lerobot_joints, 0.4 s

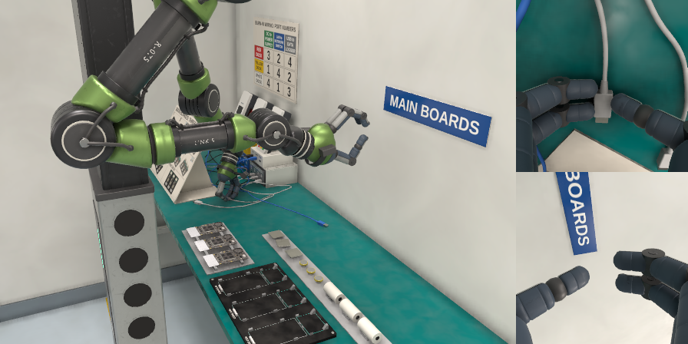R joints 1 -51 142 -2 -30 2, 387 -231 1263, 98 -4 20, -20 1 98, 21, tips 0 -20 129, 12 18 131, -12 19 131. L joints 45 14 46 -6 -99 -8, 308 467 801, 0 0 -100, -81 -58 0, 12, tips 0 16 130, 12 -12 132, -12 -13 131. Torso joints 842. Base. Camera -212 -1031 1557, 37 85 -38, 92 -39 0
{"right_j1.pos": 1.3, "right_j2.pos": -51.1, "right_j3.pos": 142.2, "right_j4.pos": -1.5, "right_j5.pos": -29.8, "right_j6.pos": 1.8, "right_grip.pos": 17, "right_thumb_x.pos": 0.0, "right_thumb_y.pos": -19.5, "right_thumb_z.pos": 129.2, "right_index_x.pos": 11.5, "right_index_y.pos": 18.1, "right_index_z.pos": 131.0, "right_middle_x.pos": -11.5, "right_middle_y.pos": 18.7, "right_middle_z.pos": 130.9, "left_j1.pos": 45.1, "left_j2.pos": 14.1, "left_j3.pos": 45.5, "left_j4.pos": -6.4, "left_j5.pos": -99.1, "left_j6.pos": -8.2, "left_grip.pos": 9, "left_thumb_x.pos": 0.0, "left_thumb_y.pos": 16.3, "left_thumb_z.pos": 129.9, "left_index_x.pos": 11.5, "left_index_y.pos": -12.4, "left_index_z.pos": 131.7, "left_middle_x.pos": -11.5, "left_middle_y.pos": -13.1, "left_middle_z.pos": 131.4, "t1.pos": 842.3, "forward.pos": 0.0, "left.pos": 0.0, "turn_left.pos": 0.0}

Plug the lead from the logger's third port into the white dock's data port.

{"right_j1.pos": 1.3, "right_j2.pos": -51.1, "right_j3.pos": 142.3, "right_j4.pos": -1.5, "right_j5.pos": -29.9, "right_j6.pos": 1.7, "right_grip.pos": 17, "right_thumb_x.pos": 0.0, "right_thumb_y.pos": -20.2, "right_thumb_z.pos": 129.0, "right_index_x.pos": 11.5, "right_index_y.pos": 18.1, "right_index_z.pos": 131.0, "right_middle_x.pos": -11.5, "right_middle_y.pos": 19.0, "right_middle_z.pos": 130.9, "left_j1.pos": 45.0, "left_j2.pos": 13.6, "left_j3.pos": 47.1, "left_j4.pos": -6.4, "left_j5.pos": -99.9, "left_j6.pos": -8.3, "left_grip.pos": 0, "left_thumb_x.pos": 0.0, "left_thumb_y.pos": 13.3, "left_thumb_z.pos": 127.9, "left_index_x.pos": 11.5, "left_index_y.pos": -10.4, "left_index_z.pos": 129.7, "left_middle_x.pos": -11.5, "left_middle_y.pos": -11.1, "left_middle_z.pos": 129.4, "t1.pos": 842.1, "forward.pos": 0.0, "left.pos": 0.1, "turn_left.pos": 0.0}
